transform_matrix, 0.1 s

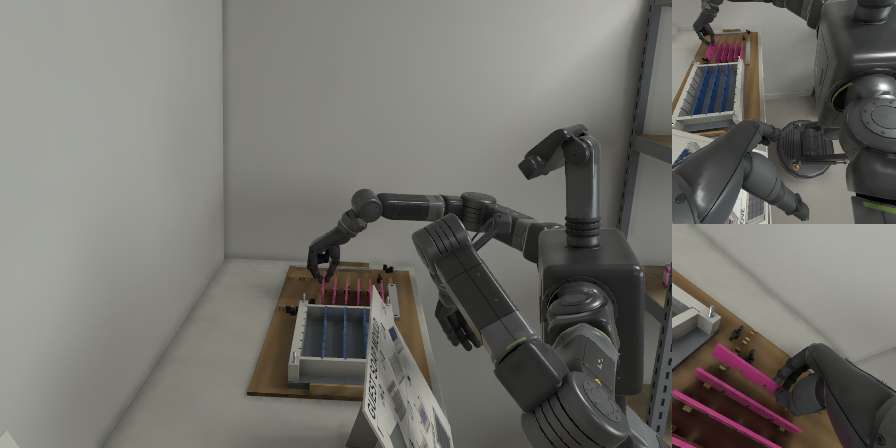R 628 -300 68, 0 0 -100, 98 22 0, 0, tips 15 39 124, 24 53 125, 6 54 124, -10 40 61, -21 40 55. L 187 278 202, -58 4 -81, -36 89 30, 96, tips 15 12 123, 21 -106 124, 4 -106 125, -13 -107 122, -28 -104 102. Base. Camera 196 1338 659, 23 -94 -25, -97 -25 4
right matrix: -0.219 0.976 0.002 0.628 0.976 0.219 0.002 -0.300 0.002 0.002 -1.000 0.068; gripper: 0.000; thumb: 0.015 0.039 0.124; index: 0.024 0.053 0.125; middle: 0.006 0.054 0.124; ring: -0.010 0.040 0.061; little: -0.021 0.040 0.055
left matrix: -0.732 -0.358 -0.580 0.187 -0.463 0.885 0.038 0.278 0.500 0.297 -0.814 0.202; gripper: 0.096; thumb: 0.015 0.012 0.123; index: 0.021 -0.106 0.124; middle: 0.004 -0.106 0.125; ring: -0.013 -0.107 0.122; little: -0.028 -0.104 0.102
base: 0.000 0.000 0.000

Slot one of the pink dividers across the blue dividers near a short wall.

right matrix: -0.311 0.950 0.000 0.625 0.950 0.311 0.002 -0.294 0.002 0.001 -1.000 0.103; thumb: 0.016 0.049 0.121; index: 0.023 0.047 0.123; middle: 0.005 0.049 0.123; ring: -0.010 0.041 0.058; little: -0.021 0.041 0.053
left matrix: -0.732 -0.358 -0.580 0.187 -0.463 0.886 0.037 0.278 0.500 0.296 -0.814 0.202
